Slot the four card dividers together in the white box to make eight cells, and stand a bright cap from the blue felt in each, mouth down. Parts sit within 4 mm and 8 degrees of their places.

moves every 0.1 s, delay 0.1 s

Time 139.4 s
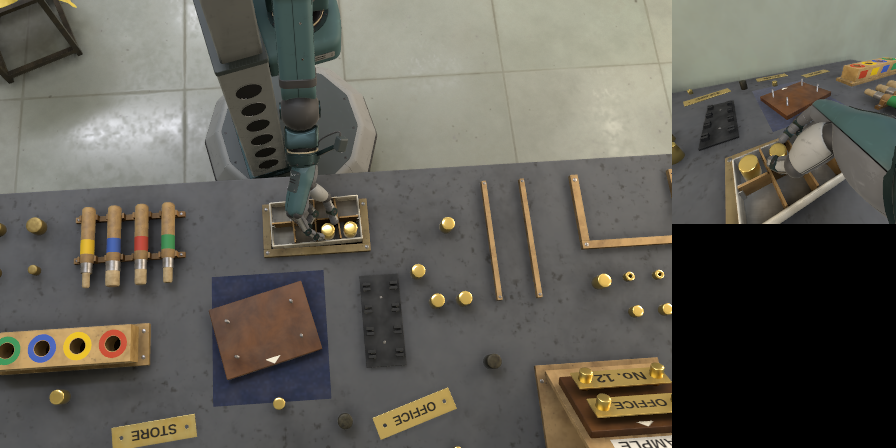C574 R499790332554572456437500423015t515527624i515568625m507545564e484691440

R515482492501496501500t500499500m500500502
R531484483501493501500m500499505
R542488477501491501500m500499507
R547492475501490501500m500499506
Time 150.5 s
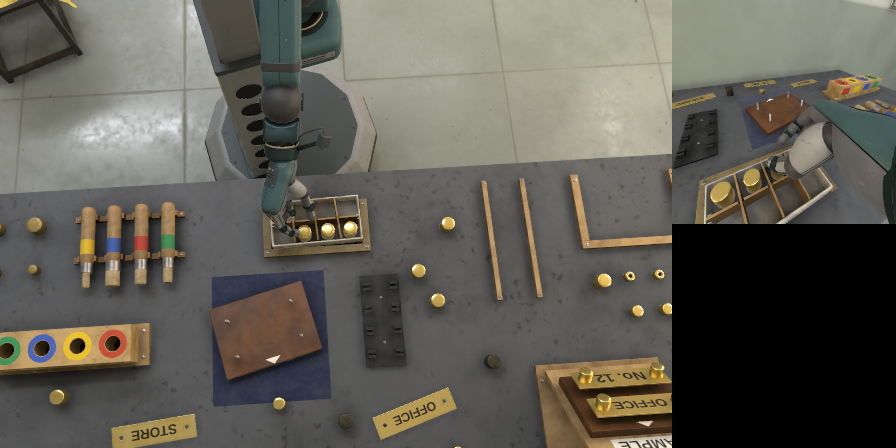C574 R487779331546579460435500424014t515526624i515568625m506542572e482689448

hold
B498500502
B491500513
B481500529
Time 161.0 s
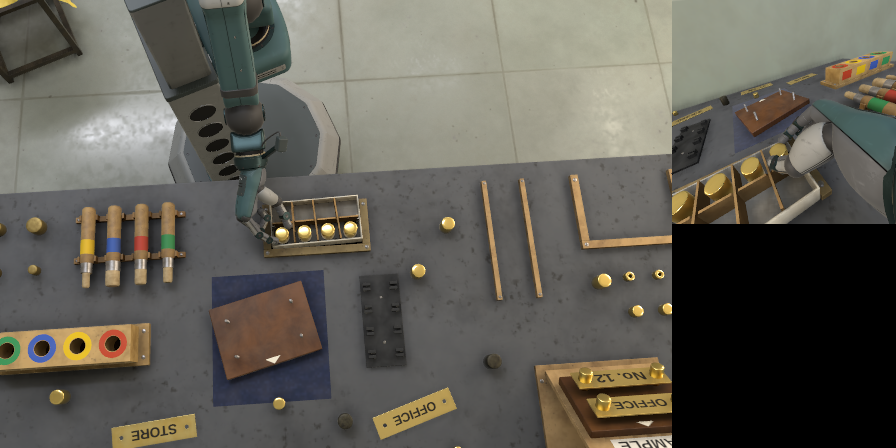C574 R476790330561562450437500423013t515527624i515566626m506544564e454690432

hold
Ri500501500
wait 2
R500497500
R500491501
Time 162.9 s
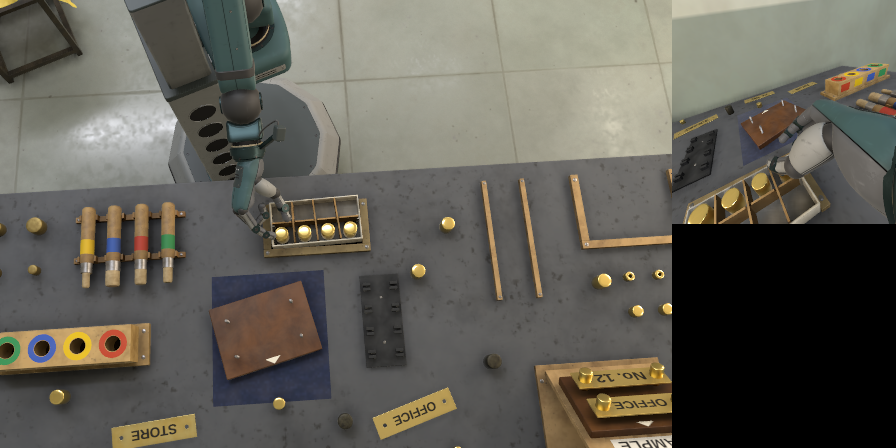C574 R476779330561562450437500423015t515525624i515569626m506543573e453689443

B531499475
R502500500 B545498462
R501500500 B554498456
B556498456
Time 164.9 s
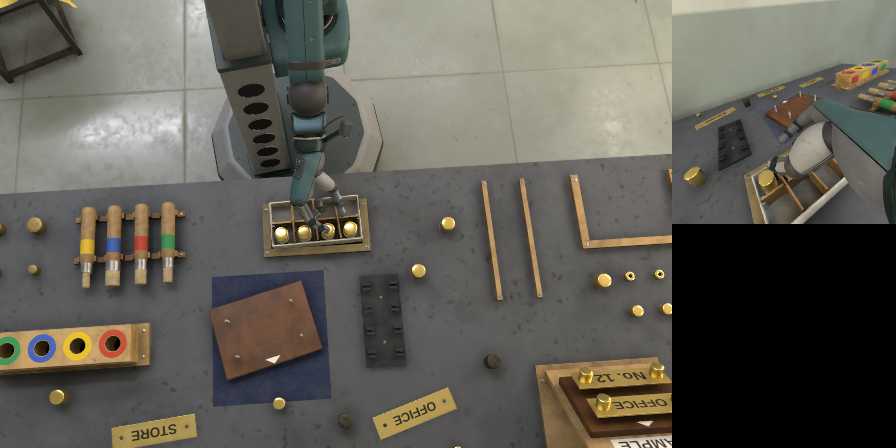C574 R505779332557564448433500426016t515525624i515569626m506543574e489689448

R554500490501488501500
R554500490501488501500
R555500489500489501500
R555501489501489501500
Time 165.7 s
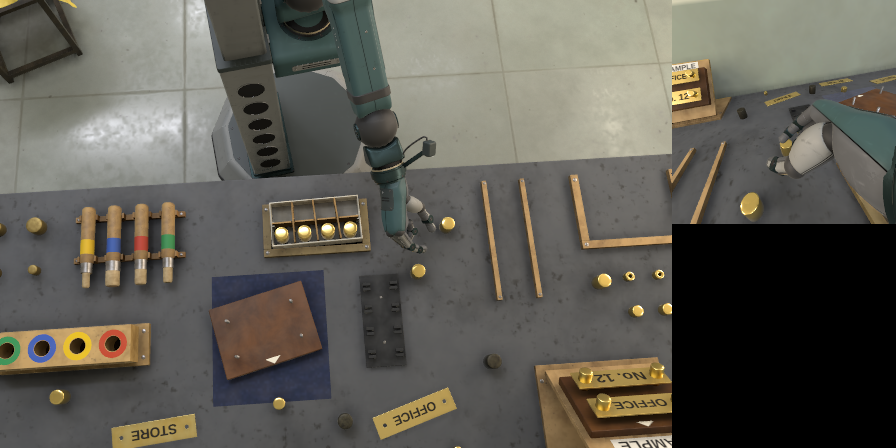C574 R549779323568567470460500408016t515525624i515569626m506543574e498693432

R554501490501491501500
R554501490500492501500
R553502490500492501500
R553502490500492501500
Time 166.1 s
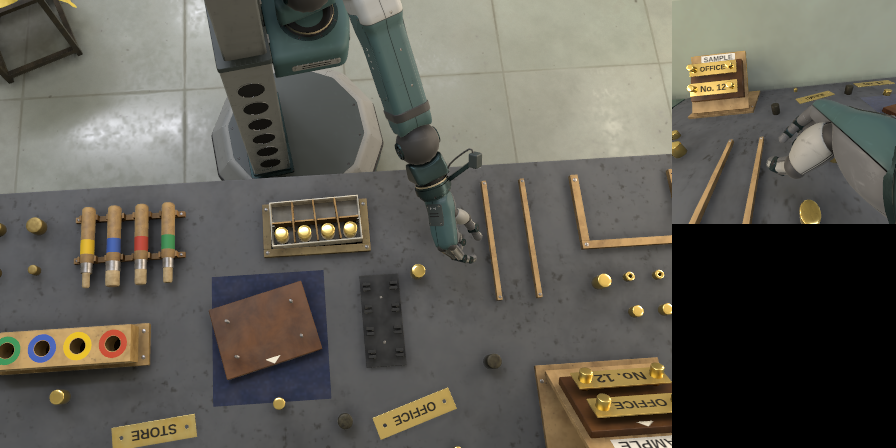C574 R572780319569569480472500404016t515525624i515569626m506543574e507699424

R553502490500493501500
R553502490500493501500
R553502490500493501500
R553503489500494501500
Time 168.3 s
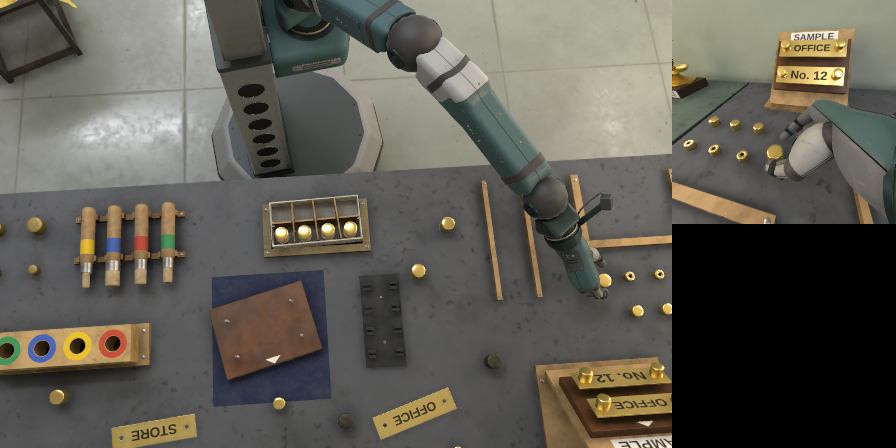C574 R633790306568573499498501400024t515520624i515574626m506544574e538737402

R502505499
hold
R500501500
hold
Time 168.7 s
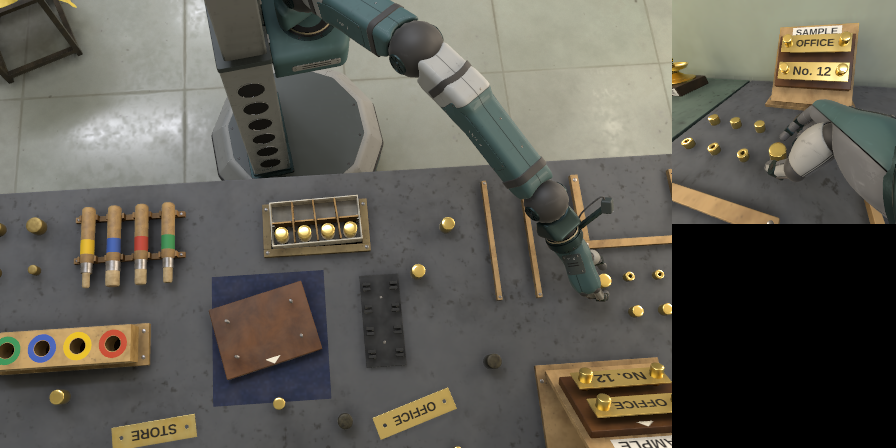C574 R634792306568573499498501400024t515520624i515574626m506544574e539740401

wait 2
Rt500505500i500494500
hold
Rt500505500i500494500
Rt500504500i500494500
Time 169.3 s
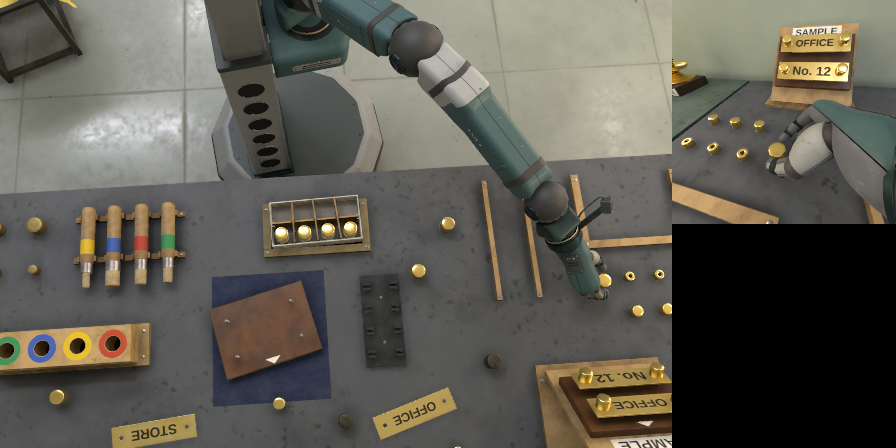C574 R634792306568573499498500400019t515523624i515570626m506544574e539740401

Rt500504500i500494500
Ri500494500
Rt500499500i500497499
Rt501504499i501494498m500500499
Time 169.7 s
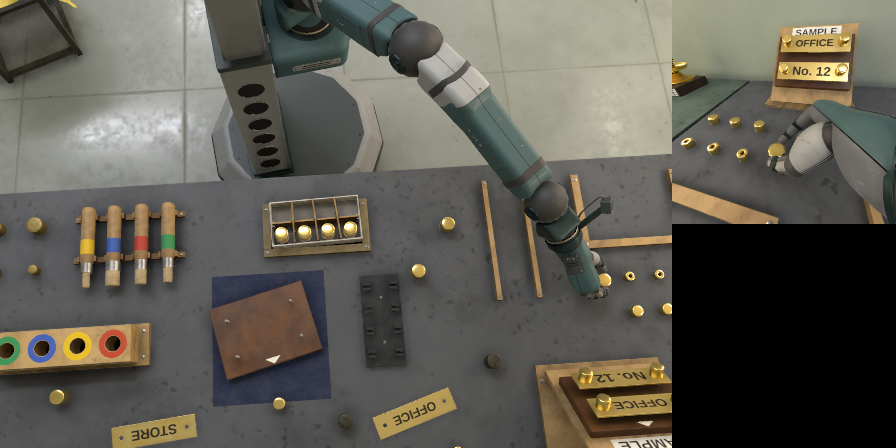C574 R634792306568573499498500400013t515526624i515565626m506544574e539740401

Rt501507499i501492498m500500497
Rt501508498i501494498
Ri501494498m500500497
Rm500500497
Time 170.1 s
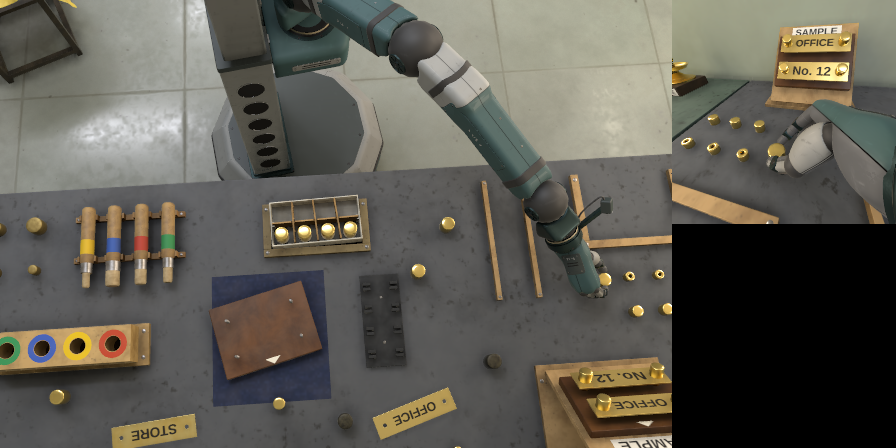C574 R634792306568573499498500400012t515526624i515564625m506544571e539740401

R499494500m500500497
R497484501
R487477504t500506499i501493499m500500497
R470476510500502500500
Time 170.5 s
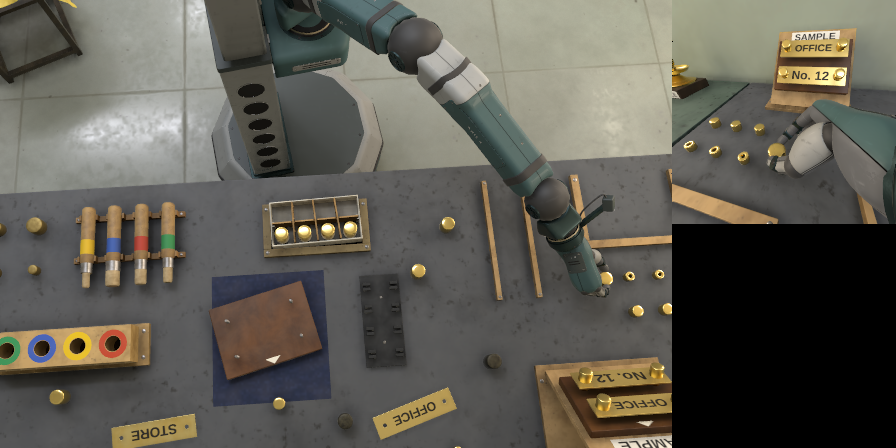C574 R634789306568573499498500400012t515526624i515564625m507544568e539738401

R456479514500504500500
R450484516500504500500m500501498
R449490516500504500500
R449492516500505500500
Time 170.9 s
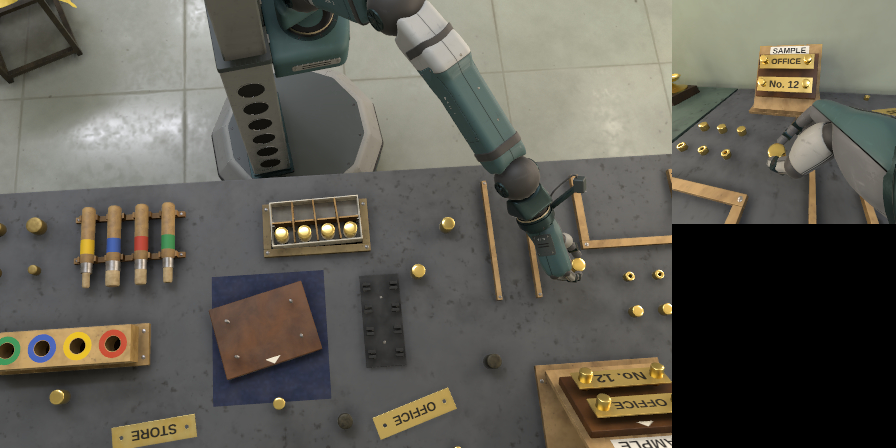C574 R615780312568573495492500400013t515526624i515563626m507544565e529719409

R448494516501505500500
R447495516501505501500
R447496516500505501500
R447497516500506501500
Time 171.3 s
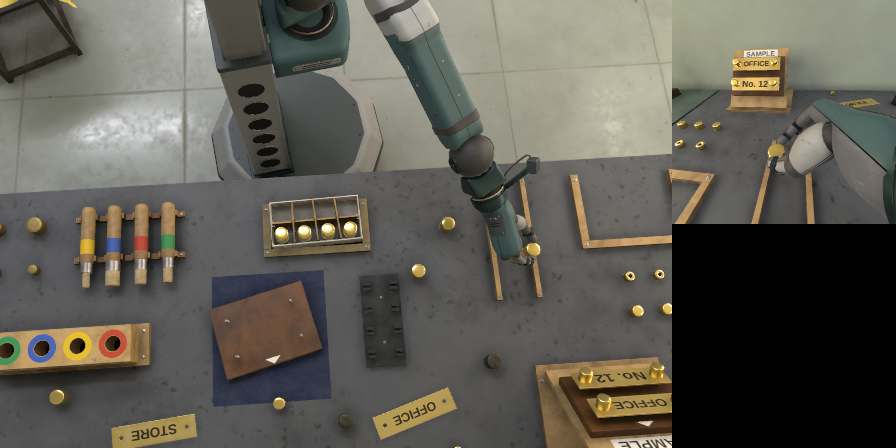C574 R595778318568573490486500401013t515526624i515563626m507545565e516705418

R448498516501506501500
R448498516501506501500
R447498516500507500500
R447499516500507500500
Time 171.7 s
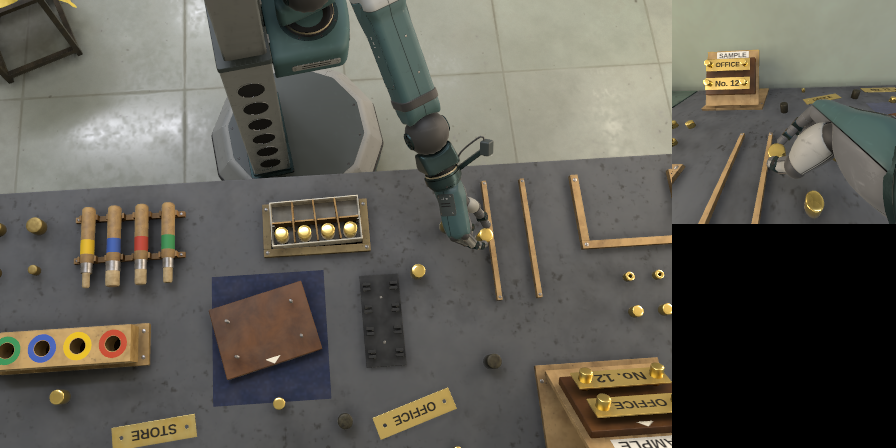C574 R570776326567573483476500403013t515526624i515563626m507545565e505696428

R447500516501508501500
R447501516501508501500
R447501516500509500500
R447501516500509500500
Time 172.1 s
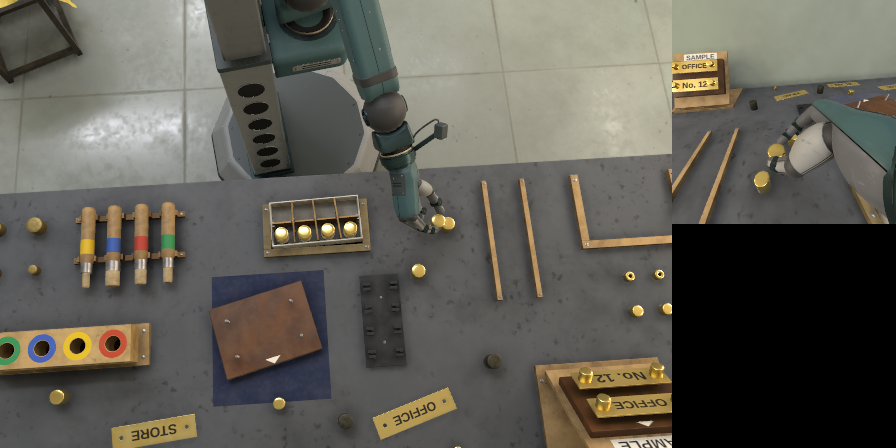C574 R551776332565573477466500406013t515526624i515563626m507545565e496691439

R447502515501509501500
R447503515501510501500
R447504515500511500500t502507499
R448505515500511500500
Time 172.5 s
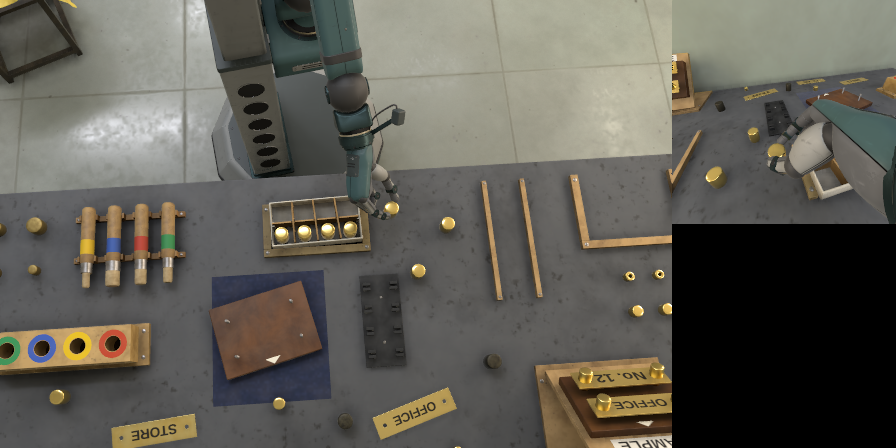C574 R529777339561573468453500412013t515526624i515563626m507545565e490689451

R456506513500509501500
R469507508500507501500
R481506504
R490503501501502501500
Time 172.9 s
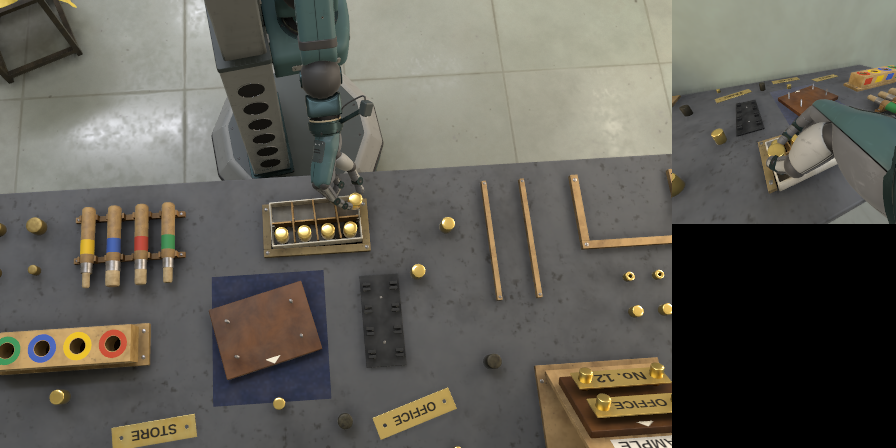C574 R511780344556572460442500419013t516526624i515564626m507545565e488688458

hold
hold
hold
R499507499
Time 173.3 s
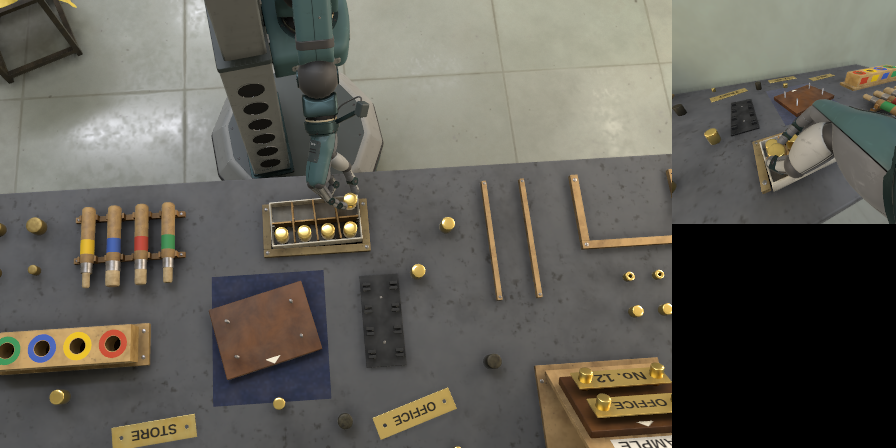C574 R509780344555573460441500419013t516526624i515564626m507545565e488688458

R498514499500501500500
R498519499
R499519500
R499514500
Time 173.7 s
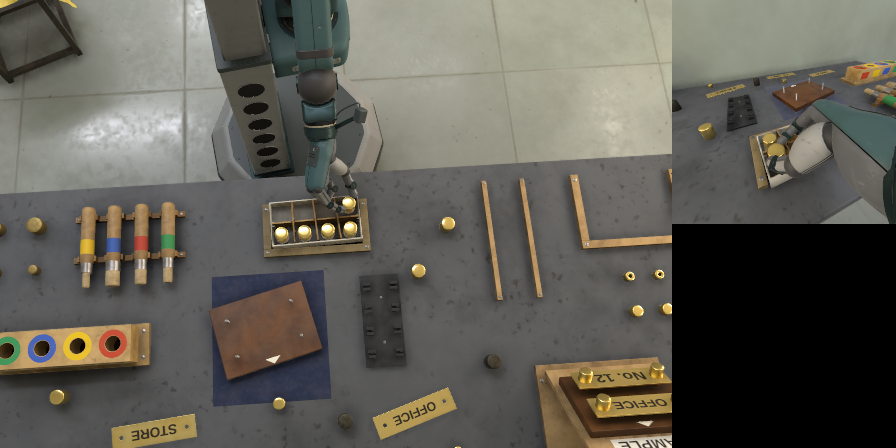C574 R508786344555573460440500420013t516526624i515564626m507545565e488688453

R500509500t500507498
R500504500
R500502500
hold
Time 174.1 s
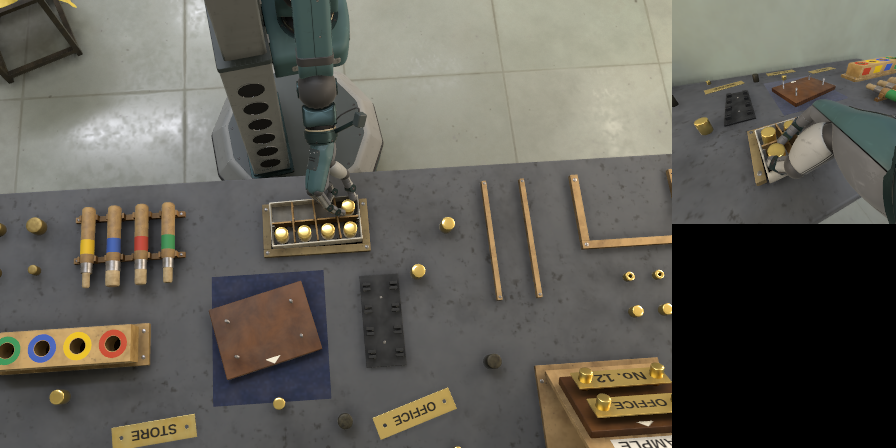C574 R508790344555573459440500420013t516526624i515564626m507545565e489689449

hold
hold
hold
Rt500503499i500497499
Rt501500500i500499500
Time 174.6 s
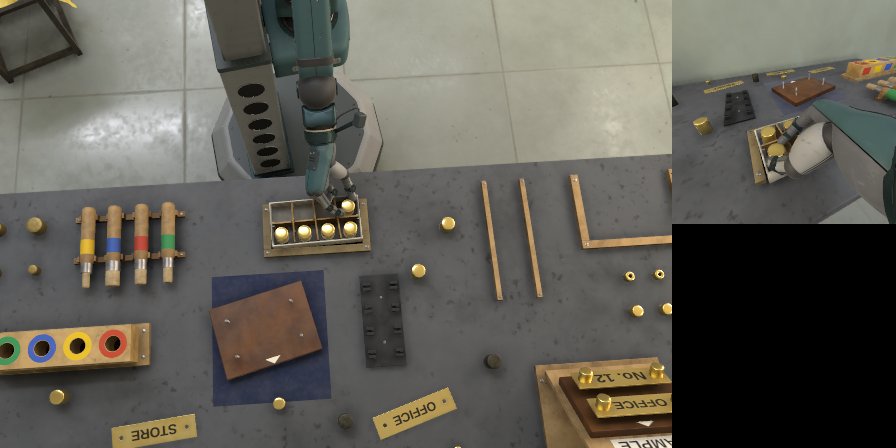C574 R508790344555573459440500420013t515526624i515564626m507545565e489689449

Rt500498500i500502500
Rt500497500i500503500
Rt500498500
hold
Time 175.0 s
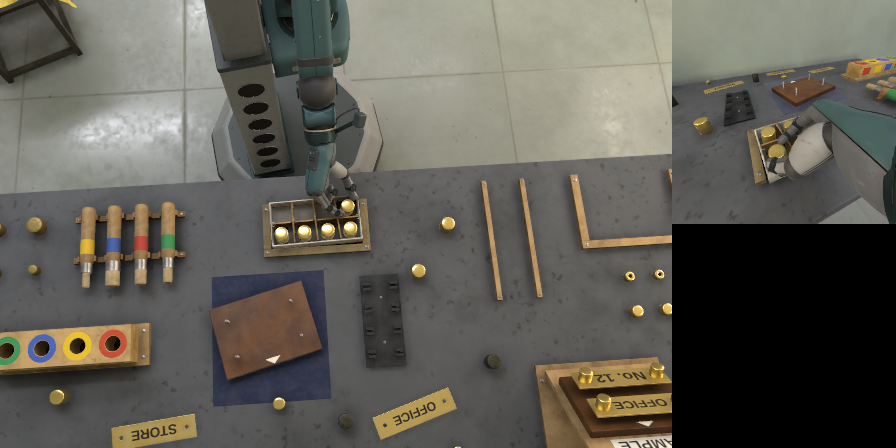C574 R508790344555573459440500420017t515523624i515566626m507545565e489689449

Rt500503500
hold
R501495500i500501500
R503487499500499500500
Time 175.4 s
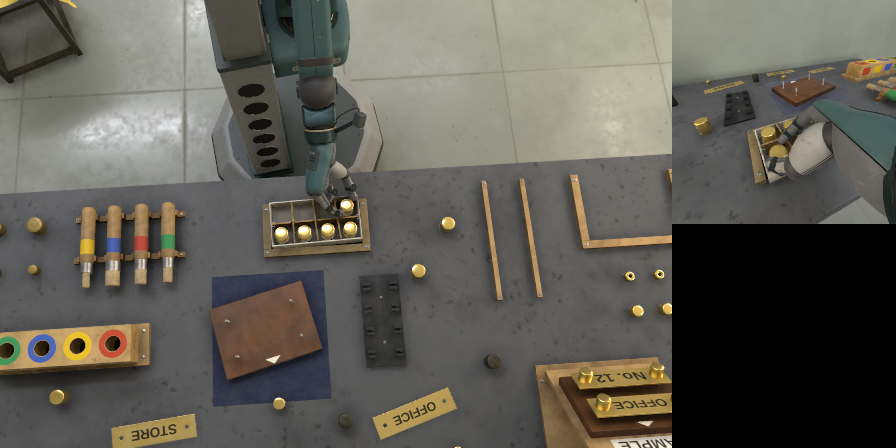C574 R508790344555573460440500420016t515525624i515566626m507545565e489689449

R513482498500496501500i500503500m500500501
R529481496501492502500i500502500m500501503
R543485494501489502500m500499506
R549490493501488502500t500499500m500499507
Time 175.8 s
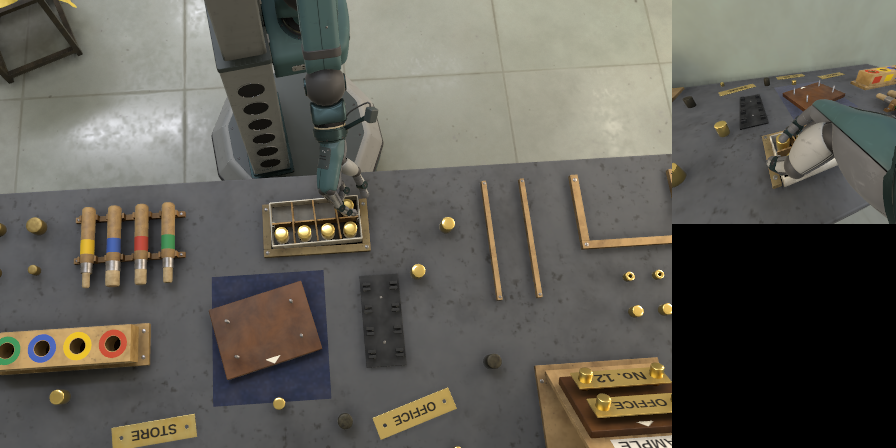C574 R517783343557574465447500415016t515526624i515569626m507545567e489688453

R551495494501487502500m500498505
R553498494501487502500m500499503
R552502494501488502500m500500502
R550504494501489502500
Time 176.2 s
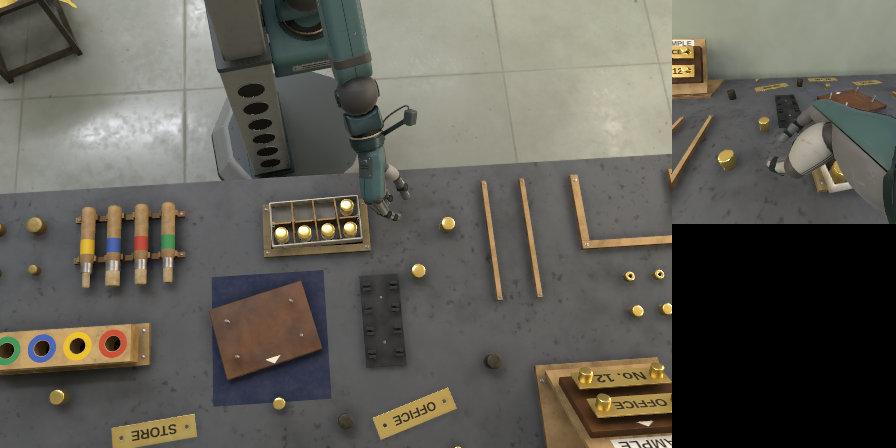C574 R538781340559577476463500407016t515525624i515569626m507543573e492689448

R542507496501491502500
R528508498500494501500
R516507500500497500500
R507504500
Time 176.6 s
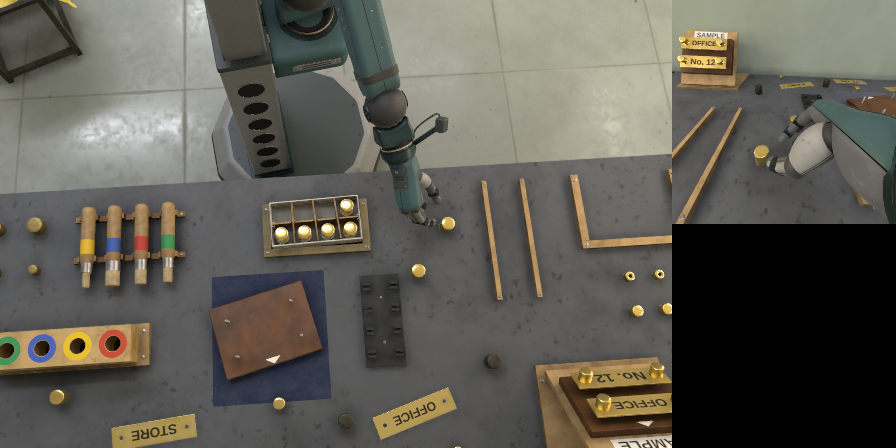C574 R552784339559579484474500403016t515525624i515569626m507544574e497691440

R503501500
hold
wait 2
R504503498500499500500t500494500i500505499
R509507494
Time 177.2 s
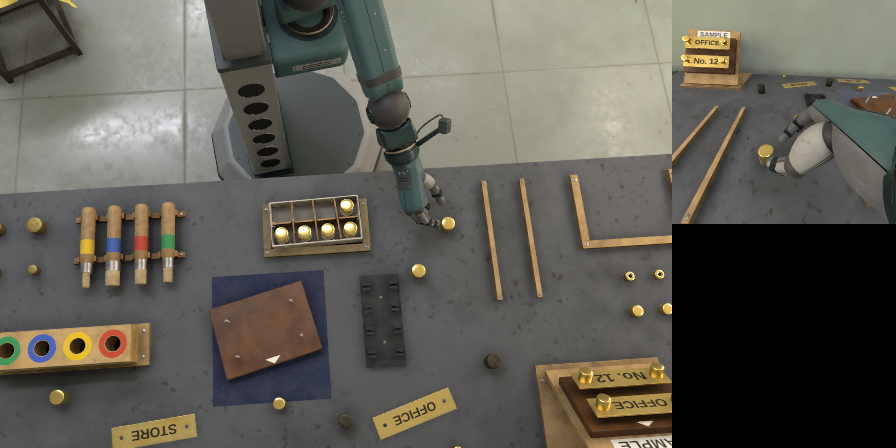C574 R553785339560579484474500403016t515525624i515569626m507544574e498691439

R512512491500498500500i500504500
R513513491
R509512494500499500500
R505509497
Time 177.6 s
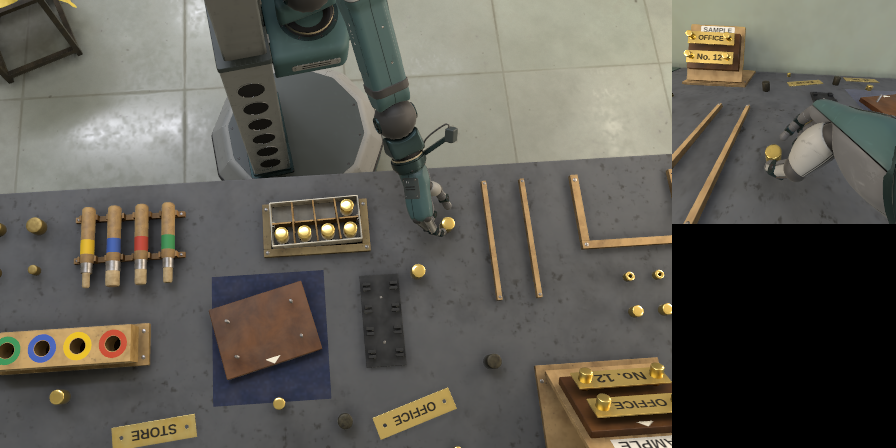C574 R558789336560579486477500403024t515519624i515574625m507544574e501694433

R502506499
hold
hold
hold
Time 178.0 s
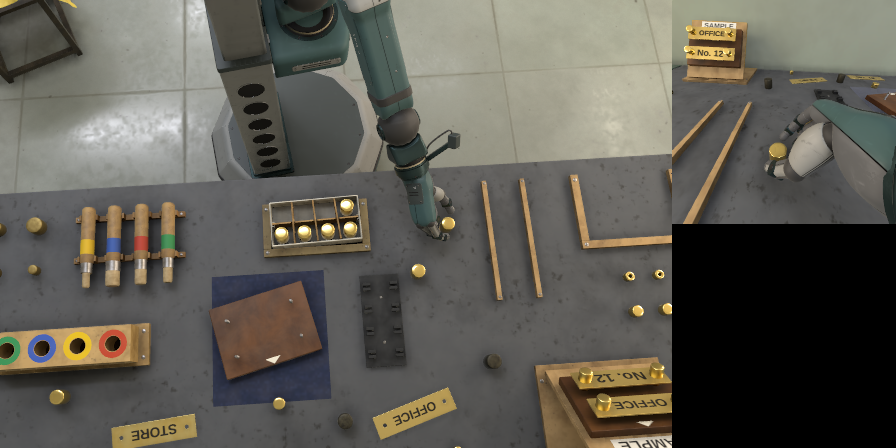C574 R559792335560579486477500403024t515519624i515574626m507544574e502695431

Rt500505500i500495500
hold
Ri500495500
Rt500504500i500494500
hold
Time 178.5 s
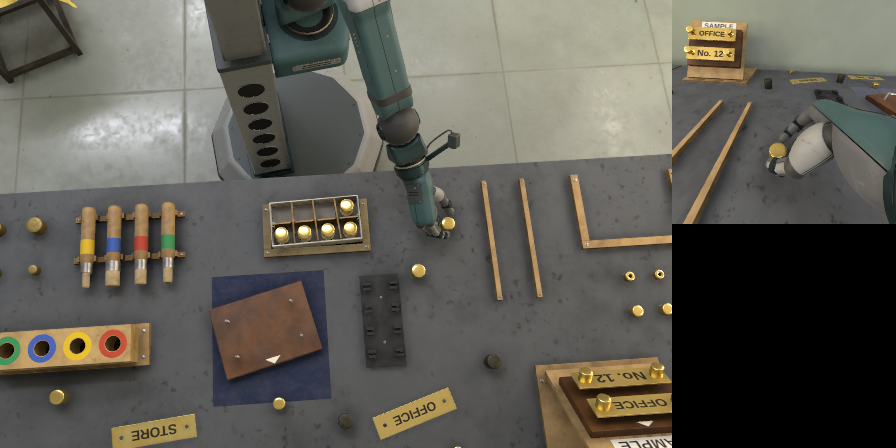C574 R559792335560579486477500403017t515524624i515569626m507544574e502695431

Rt500503501i500494500
Rt500503500i500499499
Rt500501500i500497499
Rt500504498i501494498m500500499
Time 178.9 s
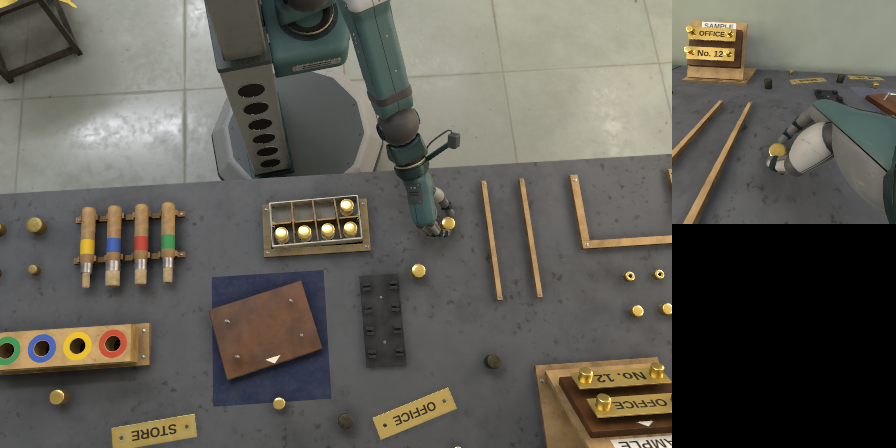C574 R559792335560579486477500403013t515526625i515566626m507544574e502695431

Rt500505498i501492498m500500497
Rt500506499
Rm500500497
R499494500m500500497
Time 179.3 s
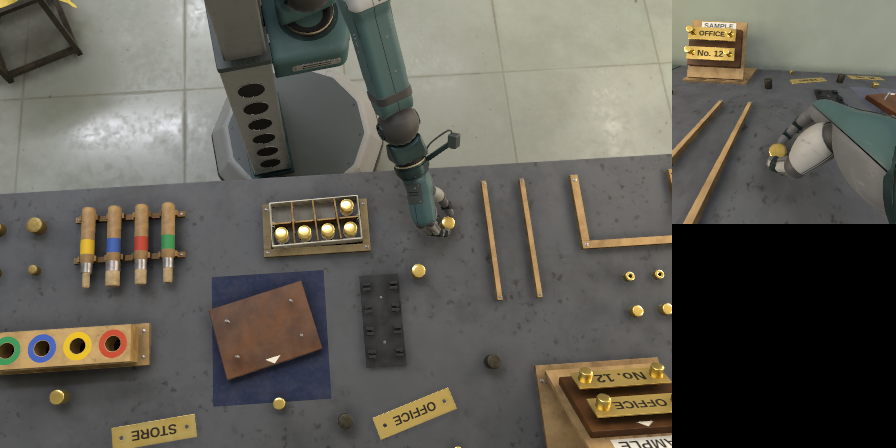C574 R559792335560579486477500403013t515526624i516564625m507544571e502695431

R498483501m500500497
R488474502500502500500m500500497
R471471504500505500500
R456475506500508500500m500500497
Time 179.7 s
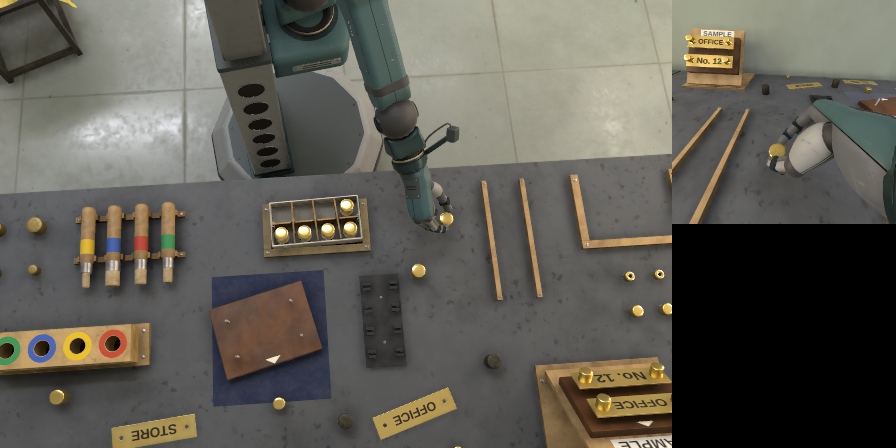C574 R556784335560579485475500403013t515526624i516564625m507544568e500693435

R449481508500509500500
R446489508500510501500
R444493508500511501500
R443497508500512500500
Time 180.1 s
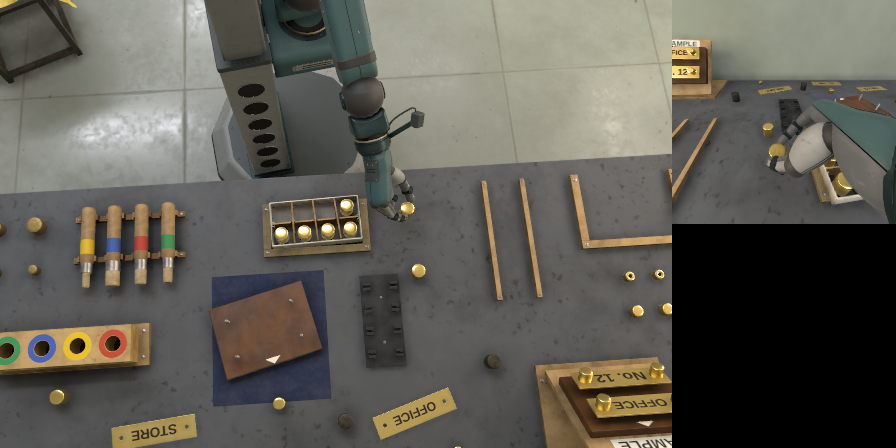C574 R534777338557579476462500408013t515526624i516564625m507544565e492689448

R442500508500513500500
R442503507500513501500
R443505507501513501500
R452507506501511501500
